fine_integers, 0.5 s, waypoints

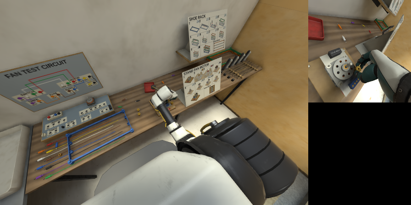R 422 -371 893, -1 1 -100, 42 -91 -1, 12, tips 17 34 123, 24 61 124, 6 61 124, -10 40 62, -21 40 56. Base. Head -29 55. Camera 53 -36 1553, 50 -28 -82, -49 -87 0
42233,-37145,89320,-30603,-6730,139,1223,1669,3418,12322,2375,6133,12422,598,6149,12414,-964,4013,6212,-2090,3999,5622,0,0,0,-5075,9578

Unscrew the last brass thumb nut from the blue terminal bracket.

42136,-37320,89320,-22359,-21911,93,0,1571,5353,11617,2218,5262,12143,555,5164,12030,-957,4104,5653,-2118,4096,5300,-18,10,-4,-5077,9578
